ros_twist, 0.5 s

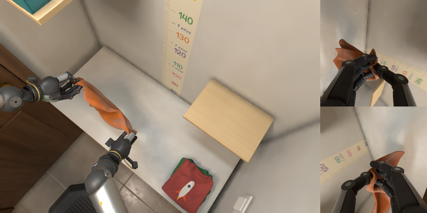R 643 -75 313, 70 21 -68, -71 22 -67, 0, tips 0 -5 143, 23 1 144, 0 13 147, -23 2 144. L 650 193 461, 76 -5 -65, 65 7 76, 3, tips 0 8 142, 23 -4 144, 0 -13 147, -23 -5 145. Base. Camera 560 -288 1176, 28 21 -94, 62 -79 1

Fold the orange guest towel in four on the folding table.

right_twist: {linear: {x: 0.009, y: -0.087, z: 0.103}, angular: {x: -0.45, y: -0.15, z: -0.06}}
right_gripper: {position: 0.000}
right_thumb: {thumb_x: 0.000, thumb_y: 0.000, thumb_z: 0.000}
right_index: {index_x: 0.000, index_y: 0.000, index_z: 0.000}
right_middle: {middle_x: 0.000, middle_y: 0.000, middle_z: 0.000}
right_ring: {ring_x: 0.000, ring_y: 0.000, ring_z: 0.000}
left_twist: {linear: {x: -0.004, y: -0.040, z: -0.093}, angular: {x: -0.19, y: 0.06, z: 0.04}}
left_gripper: {position: 0.000}
left_thumb: {thumb_x: 0.000, thumb_y: 0.000, thumb_z: 0.000}
left_index: {index_x: 0.000, index_y: 0.000, index_z: 0.000}
left_middle: {middle_x: 0.000, middle_y: 0.000, middle_z: 0.000}
left_ring: {ring_x: 0.000, ring_y: 0.000, ring_z: 0.000}
cmd_vel: {linear: {x: 0.000, y: 0.000}, angular: {z: 0.000}}
